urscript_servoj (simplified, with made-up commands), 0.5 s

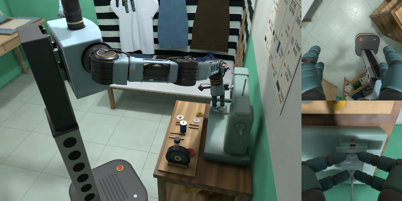R joints 79 24 -105 54 80 -68 -11, 613 -241 62, 12 -17 -98, 69 72 -4, 17, tips 19 -16 109, 19 17 110, -19 11 107, -19 -11 107. L joints 159 59 -126 104 127 -107 130, 382 293 474, 0 0 -100, 0 -100 0, 112, tips 19 66 131, 19 -66 131, -19 -66 131, -19 66 131. Torso joints 718. Base. Camera -116 -927 819, 36 72 -59, 87 -48 -5
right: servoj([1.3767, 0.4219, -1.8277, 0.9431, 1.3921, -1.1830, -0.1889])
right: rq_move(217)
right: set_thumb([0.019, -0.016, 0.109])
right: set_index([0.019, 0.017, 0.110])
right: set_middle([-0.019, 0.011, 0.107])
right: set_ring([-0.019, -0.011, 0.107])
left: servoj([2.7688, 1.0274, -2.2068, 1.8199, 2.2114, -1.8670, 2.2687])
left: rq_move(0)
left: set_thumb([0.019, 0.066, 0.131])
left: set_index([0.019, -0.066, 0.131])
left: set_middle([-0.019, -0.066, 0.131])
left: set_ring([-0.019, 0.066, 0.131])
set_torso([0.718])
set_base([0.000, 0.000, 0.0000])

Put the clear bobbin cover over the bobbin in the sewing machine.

right: servoj([1.3664, 0.4203, -1.8274, 0.9366, 1.3797, -1.1586, -0.1831])
right: rq_move(250)
right: set_thumb([0.019, -0.011, 0.107])
right: set_index([0.019, 0.010, 0.106])
left: servoj([2.7681, 1.0266, -2.2068, 1.8191, 2.2115, -1.8667, 2.2685])
set_base([0.000, 0.000, -0.0001])
